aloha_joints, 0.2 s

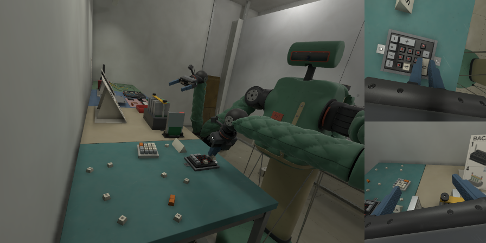R joints 14 40 33 144 -124 91 6, 563 -468 295, 93 13 -35, 18 -98 12, 110. L joints 86 36 -92 126 -92 62 -8, 568 -60 59, -5 -44 -90, -99 11 0, 14. Torso joints 596. Base. Camera 1095 441 391, -54 -80 -28, -84 51 15
[1.507, 0.633, -1.600, 2.191, -1.600, 1.088, -0.134, 0.13, 0.239, 0.699, 0.573, 2.518, -2.165, 1.587, 0.112, 1.00, 0.596, 0.000, 0.000, 0.000]

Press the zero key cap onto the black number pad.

[1.495, 0.633, -1.607, 2.189, -1.616, 1.081, -0.135, 0.10, 0.239, 0.699, 0.573, 2.518, -2.165, 1.587, 0.112, 1.00, 0.596, 0.000, 0.000, 0.000]
